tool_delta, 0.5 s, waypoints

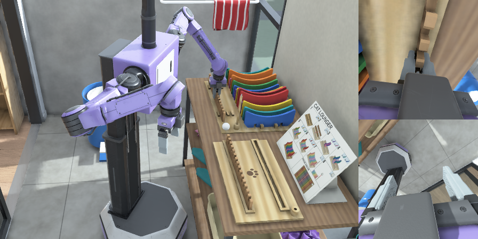R -5 825 1008, 0 100 0, -37 0 -93, 94. L 267 1202 1913, 0 100 0, -99 0 -12, 16. Base. Camera 1244, 2 59 81, 100 -4 0

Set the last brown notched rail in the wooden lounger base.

R500500500 L501501451500500500491
